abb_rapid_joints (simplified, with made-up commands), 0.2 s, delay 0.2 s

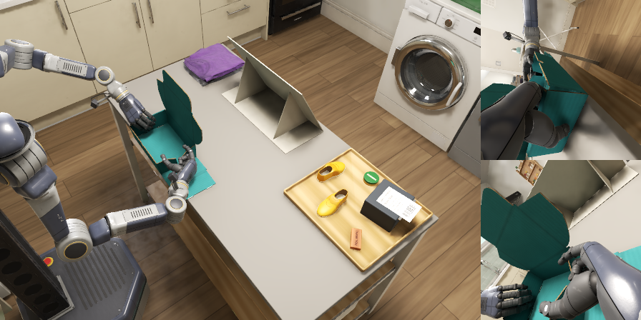R joints 64 14 -59 67 107 -60 -15, 503 -112 66, 3 100 -5, 100 -3 -4, 47, tips 22 3 125, 21 88 126, 6 44 74, -10 40 66, -21 39 60. L joints 54 62 -106 83 109 -38 -107, 500 103 28, 50 -20 -85, 27 96 -7, 4, tips 14 -36 124, 21 -57 125, 4 -54 125, -12 -53 122, -27 -57 109. Torso joints 600. Base. Camera 142 -994 1111, 38 53 -76, 81 -59 0
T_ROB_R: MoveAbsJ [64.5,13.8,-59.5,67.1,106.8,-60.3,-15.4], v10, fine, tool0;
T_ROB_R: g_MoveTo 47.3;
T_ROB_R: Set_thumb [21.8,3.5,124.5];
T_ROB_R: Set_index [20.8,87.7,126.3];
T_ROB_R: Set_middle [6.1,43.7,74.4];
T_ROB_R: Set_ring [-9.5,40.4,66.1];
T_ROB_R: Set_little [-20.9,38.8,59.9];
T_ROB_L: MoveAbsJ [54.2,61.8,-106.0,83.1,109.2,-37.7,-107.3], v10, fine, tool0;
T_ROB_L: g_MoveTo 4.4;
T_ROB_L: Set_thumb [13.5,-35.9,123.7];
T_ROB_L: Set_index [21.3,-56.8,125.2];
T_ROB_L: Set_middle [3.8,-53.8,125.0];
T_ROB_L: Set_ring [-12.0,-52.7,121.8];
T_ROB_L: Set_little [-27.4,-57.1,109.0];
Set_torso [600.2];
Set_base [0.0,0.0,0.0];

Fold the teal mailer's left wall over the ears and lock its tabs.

T_ROB_R: MoveAbsJ [63.7,14.2,-59.5,65.7,106.9,-59.8,-15.2], v50, fine, tool0;
T_ROB_R: g_MoveTo 53.1;
T_ROB_R: Set_thumb [8.1,1.3,123.4];
T_ROB_R: Set_index [10.1,95.7,123.6];
T_ROB_R: Set_middle [6.1,43.8,73.7];
T_ROB_R: Set_ring [-9.5,40.5,66.1];
T_ROB_R: Set_little [-20.6,38.8,59.9];
T_ROB_L: MoveAbsJ [54.3,64.3,-108.5,85.7,107.4,-33.2,-101.2], v60, fine, tool0;
T_ROB_L: g_MoveTo 0.0;
T_ROB_L: Set_thumb [13.5,-39.9,122.6];
T_ROB_L: Set_index [21.3,-54.9,125.2];
T_ROB_L: Set_middle [3.8,-51.8,124.0];
T_ROB_L: Set_ring [-12.0,-51.7,121.8];
T_ROB_L: Set_little [-27.4,-57.3,109.0];
Set_torso [598.7];
Set_base [0.1,-0.1,0.0];
